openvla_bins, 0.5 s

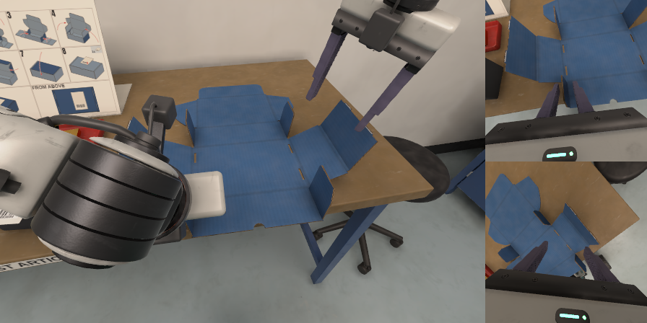R 170 -98 396, -14 57 81, 73 61 -30, 92. L -97 68 388, -8 18 98, 99 -10 10, 35. Base. Head -6 46. Camera 374, 0 -69 -72

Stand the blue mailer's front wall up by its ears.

123 131 126 129 145 147 184 128 132 132 128 128 128 0 128 128 128 128 128
